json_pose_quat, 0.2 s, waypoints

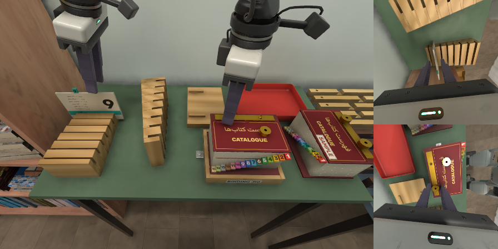R 431 -99 126, 0 0 -100, -94 34 0, 32. L 511 230 151, 1 26 -97, -100 1 -1, 34. Base. Head 0 50. Camera 147 0 421, 64 0 -77, 0 -100 0
{"right": {"position": [0.431, -0.099, 0.126], "rotation": [0.000, -0.576, 0.817, 0.000], "gripper": 0.032}, "left": {"position": [0.511, 0.230, 0.151], "rotation": [0.095, -0.698, 0.704, 0.089], "gripper": 0.034}, "base": [0.000, 0.000, 0.000], "head": [0.001, 0.871]}

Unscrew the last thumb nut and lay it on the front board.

{"right": {"position": [0.430, -0.099, 0.126], "rotation": [0.000, -0.489, 0.872, 0.000], "gripper": 0.000}}
